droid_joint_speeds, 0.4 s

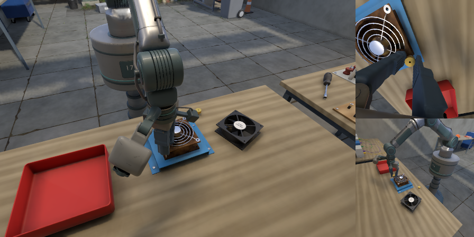R joints 4 59 70 -1 51 127, 716 -52 81, -1 -1 -100, 76 -65 0, 22. Torso joints 254. Camera 1027 -148 503, -67 30 -68, 40 92 1

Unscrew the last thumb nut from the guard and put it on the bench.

[-0.04, 0.00, 0.01, -0.01, -0.02, -2.18, 1.00, 0.000]
